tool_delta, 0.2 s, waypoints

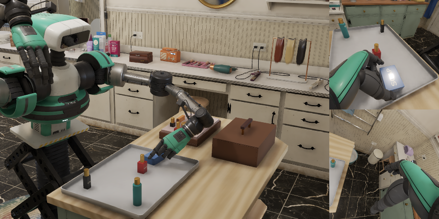R -332 262 1033, 0 100 0, 63 0 -77, 96, tips 15 -12 123, 21 106 124, 4 106 125, -13 107 122, -28 104 102. L -16 645 1378, -53 77 37, 57 0 82, 57, tips 15 3 124, 15 -94 127, 6 -44 74, -10 -40 66, -21 -39 60. Base. Camera 691, 0 32 95, 100 -1 0

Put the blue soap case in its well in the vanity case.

R500500500500500498500 L492500509499500501496t500497500i500497498m500500500r500500500l500500500 B500500500
